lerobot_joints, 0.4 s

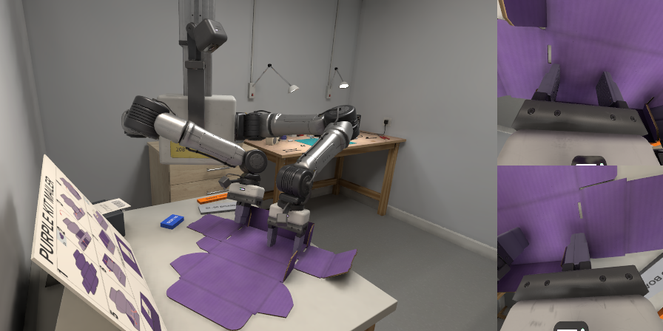R joints 104 -14 -112 86 -95 81 -44, 460 154 39, 37 -20 -91, -58 -81 -5, 0. L joints 106 46 -123 99 96 -56 14, 568 263 18, 16 -12 -98, -58 -82 0, 62. Torso joints 397. Base. Camera 1232 89 437, -95 10 -29, 9 99 4
{"right_j1.pos": 103.7, "right_j2.pos": -14.1, "right_j3.pos": -111.9, "right_j4.pos": 86.1, "right_j5.pos": -94.5, "right_j6.pos": 81.4, "right_j7.pos": -43.7, "right_grip.pos": 0, "left_j1.pos": 106.4, "left_j2.pos": 46.0, "left_j3.pos": -123.2, "left_j4.pos": 98.7, "left_j5.pos": 95.8, "left_j6.pos": -56.4, "left_j7.pos": 13.7, "left_grip.pos": 66, "t1.pos": 396.5, "forward.pos": 0.0, "left.pos": 0.0, "turn_left.pos": 0.0}

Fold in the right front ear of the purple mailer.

{"right_j1.pos": 101.8, "right_j2.pos": -19.2, "right_j3.pos": -112.1, "right_j4.pos": 78.3, "right_j5.pos": -92.4, "right_j6.pos": 83.6, "right_j7.pos": -47.5, "right_grip.pos": 0, "left_j1.pos": 105.4, "left_j2.pos": 46.0, "left_j3.pos": -123.6, "left_j4.pos": 98.6, "left_j5.pos": 94.8, "left_j6.pos": -55.0, "left_j7.pos": 14.0, "left_grip.pos": 66, "t1.pos": 395.7, "forward.pos": -0.1, "left.pos": 0.0, "turn_left.pos": 0.0}
